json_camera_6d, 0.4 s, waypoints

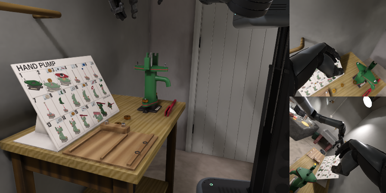R 63 -456 998, -25 97 -4, -26 -11 -96, 38, tips 17 19 123, 26 74 125, 6 74 125, -13 40 66. L -62 -304 804, 25 73 64, 86 14 -49, 30, tips 16 -23 124, 26 -70 125, 6 -70 125, -13 -40 66. Base. Camera 326, 1 -97 -26
{"right": {"position": [0.063, -0.456, 0.998], "rotation": [0.932, 0.227, -0.284, -0.265, -0.111, -0.958], "gripper": 0.038, "thumb": [0.017, 0.019, 0.123], "index": [0.026, 0.074, 0.125], "middle": [0.006, 0.074, 0.125], "ring": [-0.013, 0.040, 0.066]}, "left": {"position": [-0.062, -0.304, 0.804], "rotation": [0.452, -0.666, 0.593, 0.858, 0.141, -0.495], "gripper": 0.030, "thumb": [0.016, -0.023, 0.124], "index": [0.026, -0.070, 0.125], "middle": [0.006, -0.070, 0.125], "ring": [-0.013, -0.040, 0.066]}, "base": [0.000, 0.000, 0.000]}

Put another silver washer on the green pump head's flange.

{"right": {"position": [0.064, -0.457, 0.997], "rotation": [0.932, 0.227, -0.283, -0.264, -0.111, -0.958], "gripper": 0.038, "thumb": [0.017, 0.019, 0.123], "index": [0.026, 0.074, 0.125], "middle": [0.006, 0.074, 0.125], "ring": [-0.013, 0.040, 0.067]}, "left": {"position": [-0.061, -0.305, 0.804], "rotation": [0.452, -0.666, 0.593, 0.858, 0.141, -0.495], "gripper": 0.043, "thumb": [0.016, -0.005, 0.125], "index": [0.027, -0.090, 0.127], "middle": [0.006, -0.051, 0.106], "ring": [-0.013, -0.040, 0.066]}, "base": [0.000, 0.000, 0.000]}
